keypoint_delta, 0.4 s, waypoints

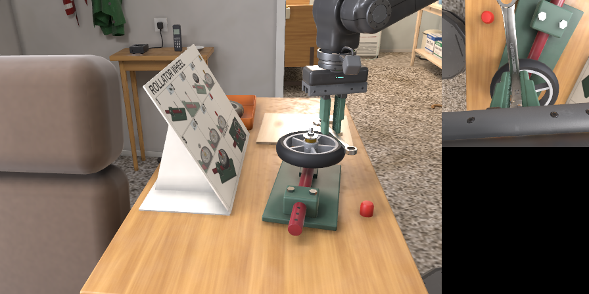R 206 301 756, 0 100 0, -99 0 -13, 13. Camera 457, -1 41 91, 100 4 0

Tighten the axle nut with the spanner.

R543524646488501493513501502
